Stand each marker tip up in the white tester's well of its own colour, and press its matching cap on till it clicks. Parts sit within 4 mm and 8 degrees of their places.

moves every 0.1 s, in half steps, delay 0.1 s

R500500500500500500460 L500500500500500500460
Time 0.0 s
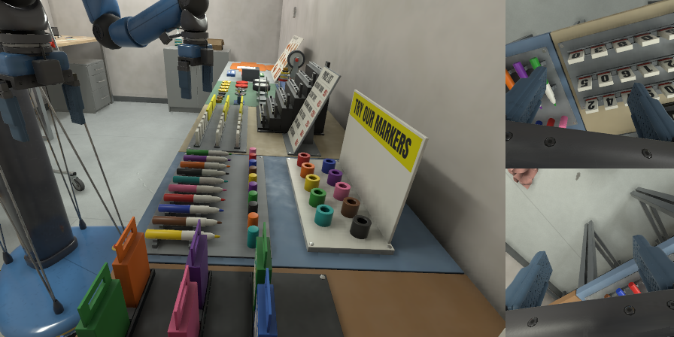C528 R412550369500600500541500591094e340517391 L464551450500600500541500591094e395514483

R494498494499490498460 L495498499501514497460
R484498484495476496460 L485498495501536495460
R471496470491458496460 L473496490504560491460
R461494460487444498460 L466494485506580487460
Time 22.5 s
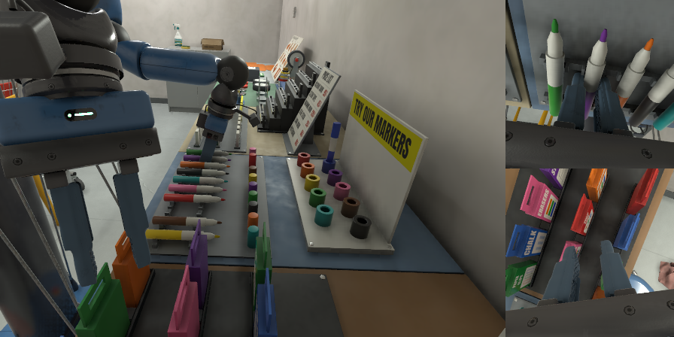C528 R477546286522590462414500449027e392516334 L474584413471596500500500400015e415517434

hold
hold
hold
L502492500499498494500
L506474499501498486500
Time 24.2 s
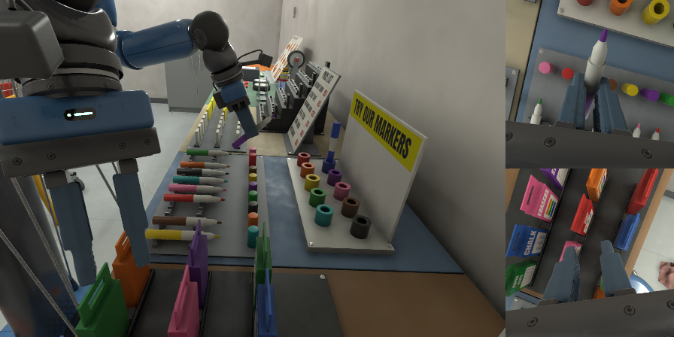C528 R477546286522590462414500450027e392516334 L507561403544589508510504401015e410517435

L576498477505496461500
L576498477505496461500
L576498477503498462500
L574498477503498462500
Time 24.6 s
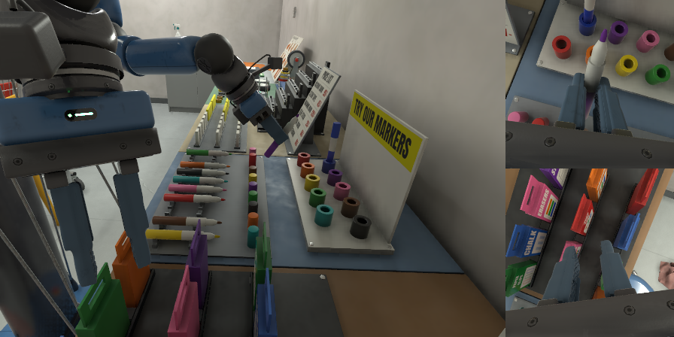C528 R477546286522590462414500450027e392516334 L524561398568573512513504401015e415517432

L574496479505496461500
L575496481505496461500
L575500487503496462500
L572502496503498466500
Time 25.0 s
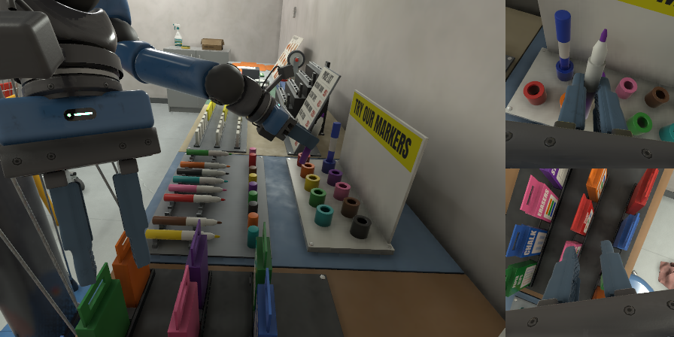C528 R477546286522590462414500450027e392516334 L541560393586549515516502401015e424516426

L556502499504498474500
L538502501502498482500
L518502502501500490500
L504500502500500496500
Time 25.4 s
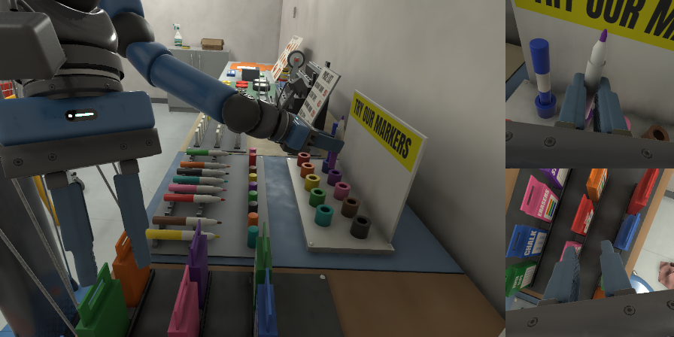C528 R477546286522590462414500450027e392516334 L553560392594530517518500402015e435512420

hold
hold
hold
hold
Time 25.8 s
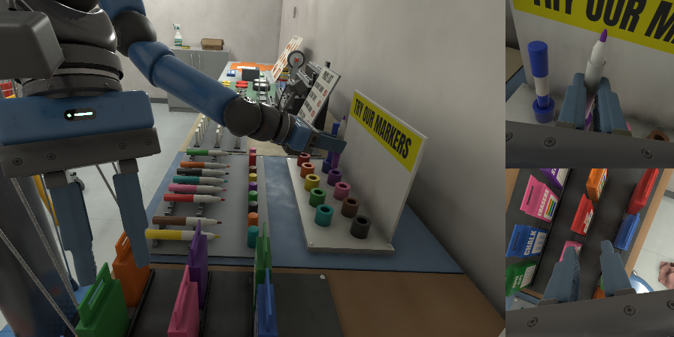C528 R477546286522590462414500450027e392516334 L554560392594529517518500402015e435512419

L504504502
L508508501
L508514501
L506522499500500502500
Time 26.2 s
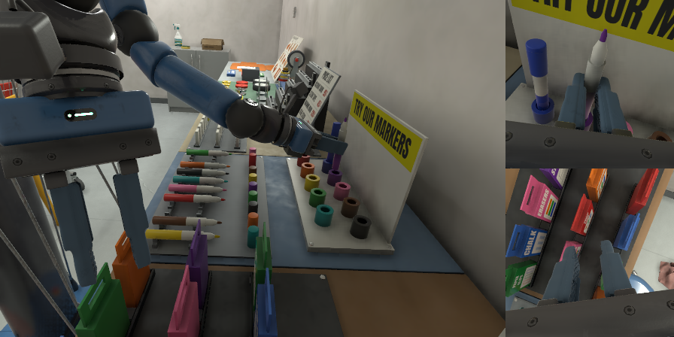C528 R477546286522590462414500450027e392516334 L555562392594529517518500402015e437511419

L504532500
L500538500500502500512
L500532500
L500522500500500500500
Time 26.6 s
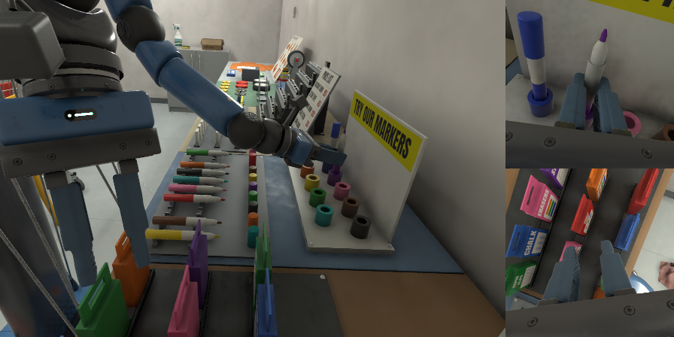C528 R477546286522590462414500450027e392516334 L555569392594529517517500402016e441509417

L500510500
hold
L500500500
hold
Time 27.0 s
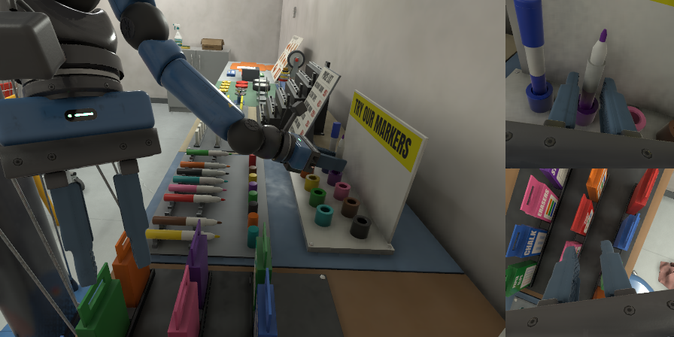C528 R477546286522590462414500450027e392516334 L556571392594529517517500402027e444508415

hold
hold
L498498500
L488496497500500502500
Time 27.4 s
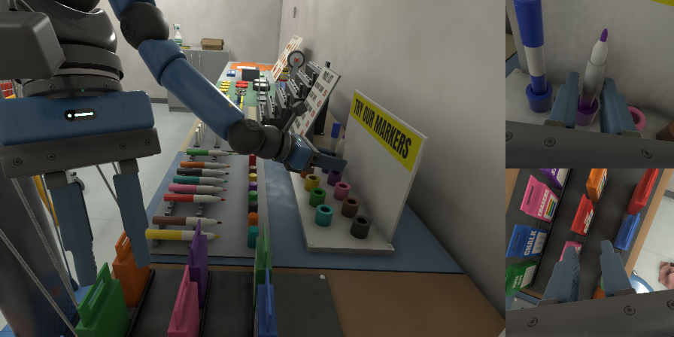C528 R477546286522590462414500450027e392516334 L556571392594529517518500402027e444507415

L473492494499502506500
L449486493499502512500
L429480488500504518500
L418476481498506524500
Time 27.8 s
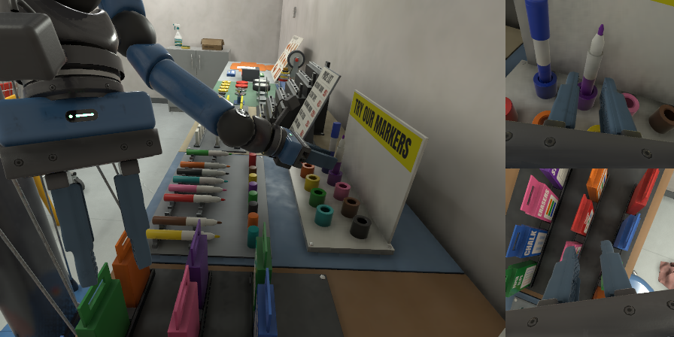C528 R477546286522590462414500450027e392516334 L547569391592536516516501401027e435512419

L411474474497508528500
L409472466497508532500
L410476462497508534500
L414490462497510536500
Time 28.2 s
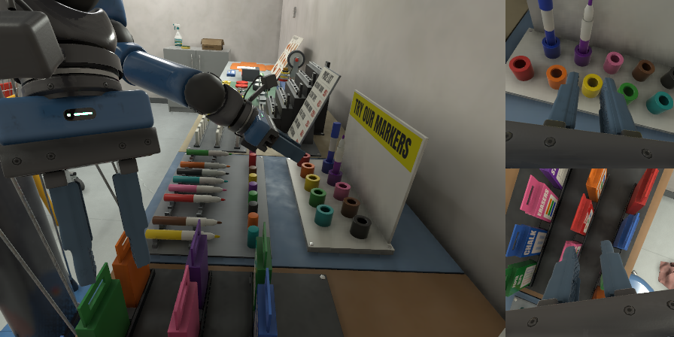C528 R477546286522590462414500450027e392516334 L527563385582556509510502401027e419516428

L421508465497510536500
L433532472497508534500
L446552479497506532500
L463550485498504524500
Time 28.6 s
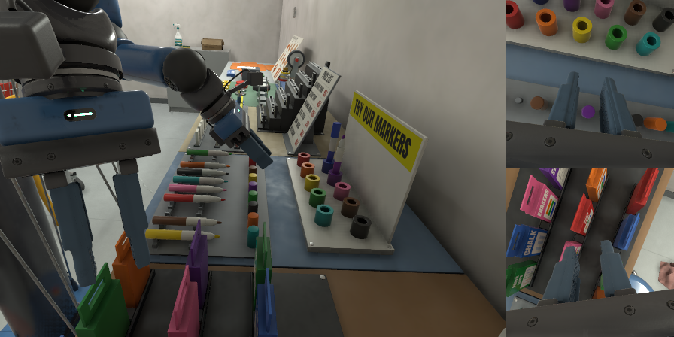C528 R477546286522590462414500450027e392516334 L511567378565576503503501400027e414517430

L479534490499504516500
L492516497499502508500
L498504500
hold
